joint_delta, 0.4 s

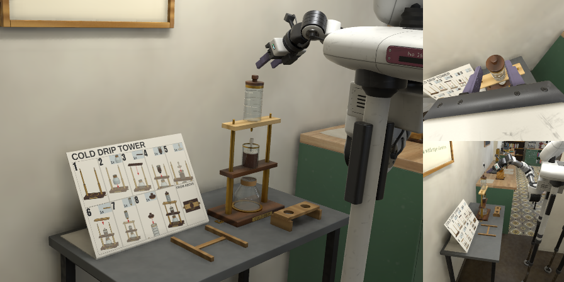R joints 76 109 -48 124 -95 80 56, 700 -25 509, 82 4 -57, 5 -100 0, 50. Torso joints 631. Base. Camera -624 1026 679, 81 -53 -24, -53 -84 5

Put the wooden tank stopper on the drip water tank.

R525514570499560537491500 B500500500
